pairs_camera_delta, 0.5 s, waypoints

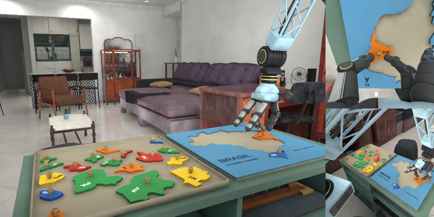R 414 72 1041, -4 99 17, -89 4 -45, 25, tips 0 -27 175, 30 120 161, 0 21 178, -30 124 158. Base. Camera 326, -1 -98 -19

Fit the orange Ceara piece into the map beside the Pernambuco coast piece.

position x=-131 y=+4 z=-112 rotation rx=+0.2 ry=+33.8 rz=+6.9 grip=-3 thumb thumb_x=+0 thumb_y=+3 thumb_z=+0 index index_x=+0 index_y=+5 index_z=-4 middle middle_x=+0 middle_y=+0 middle_z=+0 ring ring_x=+0 ring_y=+0 ring_z=-1 | base forward=+0 left=+0 turn_left=+0.0
